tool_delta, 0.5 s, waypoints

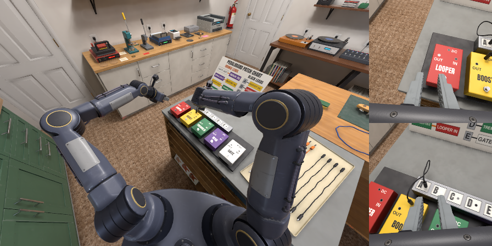R 125 494 560, 25 73 63, 92 1 -38, 22. L -122 508 636, 45 71 55, 77 0 -64, 22. Base. Camera 688, 0 77 64, 100 0 0

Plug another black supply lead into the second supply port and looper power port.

R434672445497451527495 L500500500 B500500500
